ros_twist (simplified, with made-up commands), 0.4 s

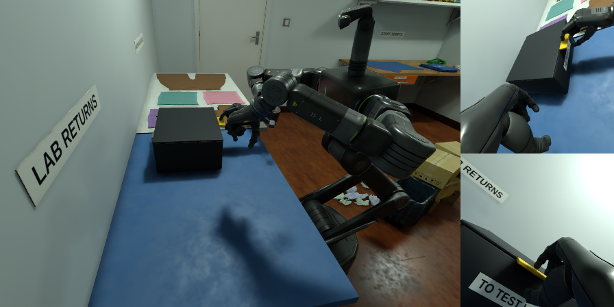R 552 -80 136, 83 1 -56, 56 1 83, 23, tips 15 18 124, 16 69 124, 6 43 74, -10 40 66, -21 39 60. L 542 224 213, 0 0 -100, -64 77 0, 28, tips 15 -17 124, 15 -76 125, 6 -44 74, -10 -40 66, -21 -39 60. Base. Camera 713 858 577, -17 -83 -53, -98 17 5

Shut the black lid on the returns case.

right_twist: {linear: {x: -0.049, y: -0.001, z: 0.012}, angular: {x: 0.00, y: 0.05, z: 0.00}}
right_gripper: {position: 0.035}
right_thumb: {thumb_x: 0.000, thumb_y: -0.007, thumb_z: 0.000}
right_index: {index_x: 0.001, index_y: 0.024, index_z: 0.002}
right_middle: {middle_x: 0.000, middle_y: 0.000, middle_z: 0.000}
right_ring: {ring_x: 0.000, ring_y: 0.000, ring_z: 0.000}
right_little: {little_x: 0.000, little_y: 0.000, little_z: 0.000}
left_twist: {linear: {x: 0.000, y: 0.000, z: 0.000}, angular: {x: 0.00, y: 0.00, z: 0.00}}
left_gripper: {position: 0.029}
left_thumb: {thumb_x: 0.000, thumb_y: 0.000, thumb_z: 0.000}
left_index: {index_x: 0.000, index_y: 0.000, index_z: 0.000}
left_middle: {middle_x: 0.000, middle_y: 0.000, middle_z: 0.000}
left_ring: {ring_x: 0.000, ring_y: 0.000, ring_z: 0.000}
left_little: {little_x: 0.000, little_y: 0.000, little_z: 0.000}
cmd_vel: {linear: {x: 0.000, y: 0.000}, angular: {z: 0.000}}
